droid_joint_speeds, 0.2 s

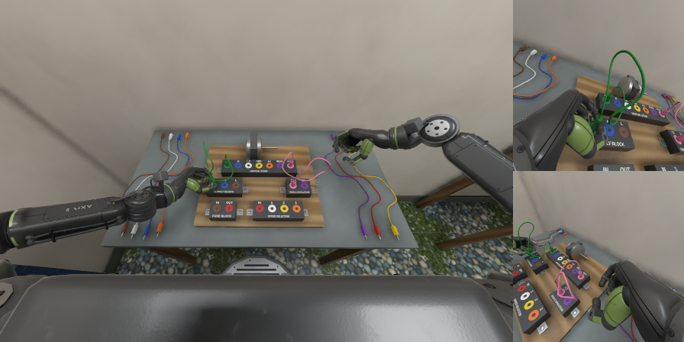R joints 32 71 -35 103 110 -56 0, 434 -259 151, -25 54 -81, 91 42 0, 12, tips 17 28 107, 17 66 108, 7 43 74, -10 40 66, -21 39 59. L joints 49 72 -94 125 -22 -22 161, 396 146 66, 14 -84 -53, -97 -23 12, 1, tips 20 -35 105, 19 -56 107, 7 -45 63, -10 -44 56, -22 -42 51. Torso joints 426. Base. Head 0 56. Camera 92 0 583, 56 0 -83, 0 -100 0

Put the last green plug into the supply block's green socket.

[0.00, 0.00, 0.00, 0.00, 0.00, 0.00, 0.00, 0.88, 0.000, 0.000, 0.000, 0.000, 0.000, 0.000, 0.000, 0.000, 0.000, 0.000, 0.000, 0.000, 0.000, 0.000, 0.000, 0.00, 0.00, 0.00, 0.00, 0.00, 0.00, 0.00, 1.00, 0.000, 0.000, 0.000, 0.000, 0.000, 0.000, 0.000, 0.000, 0.000, 0.000, 0.000, 0.000, 0.000, 0.000, 0.000, 0.000, 0.000, 0.000, 0.00, 0.00, 0.00]
